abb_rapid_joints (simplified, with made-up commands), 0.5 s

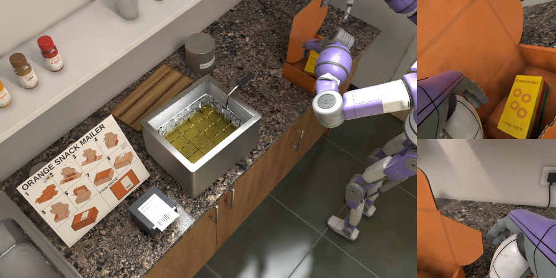R joints 37 31 -9 101 56 -76 31, 517 -169 1075, -1 60 -80, 100 0 0, 88, tips 15 -5 124, 21 99 125, 4 98 125, -13 99 122. L joints 66 41 -69 117 38 -78 50, 451 82 1021, 2 7 -100, -94 34 1, 77, tips 15 -1 125, 21 -93 125, 4 -93 125, -12 -93 122. Torso joints 536. Base. Camera -24 1239 2234, 37 -41 -83, -75 -66 -1
T_ROB_R: MoveAbsJ [36.9,30.8,-8.6,100.9,56.3,-75.8,31.3], v10, fine, tool0;
T_ROB_R: g_MoveTo 88.3;
T_ROB_R: Set_thumb [14.9,-4.7,124.5];
T_ROB_R: Set_index [20.9,99.0,125.0];
T_ROB_R: Set_middle [4.2,98.1,124.9];
T_ROB_R: Set_ring [-12.9,98.9,121.6];
T_ROB_L: MoveAbsJ [66.3,41.1,-69.4,116.7,37.9,-77.6,49.6], v10, fine, tool0;
T_ROB_L: g_MoveTo 76.7;
T_ROB_L: Set_thumb [15.1,-1.0,124.5];
T_ROB_L: Set_index [20.8,-92.6,125.2];
T_ROB_L: Set_middle [4.1,-92.8,125.0];
T_ROB_L: Set_ring [-12.2,-93.2,121.6];
Set_torso [535.8];
Set_base [0.0,0.0,0.0];

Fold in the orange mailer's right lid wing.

T_ROB_R: MoveAbsJ [34.7,28.7,-10.6,102.0,52.6,-73.3,32.5], v60, fine, tool0;
T_ROB_R: Set_thumb [15.2,-5.0,123.9];
T_ROB_R: Set_ring [-12.9,99.1,121.6];
T_ROB_L: MoveAbsJ [67.1,39.4,-70.3,112.9,37.5,-76.1,47.8], v40, fine, tool0;
T_ROB_L: g_MoveTo 76.9;
T_ROB_L: Set_thumb [15.2,-0.9,124.5];
T_ROB_L: Set_index [20.7,-93.0,125.9];
T_ROB_L: Set_middle [4.4,-93.3,125.0];
T_ROB_L: Set_ring [-12.3,-93.9,121.6];
Set_base [0.0,-0.1,0.0];
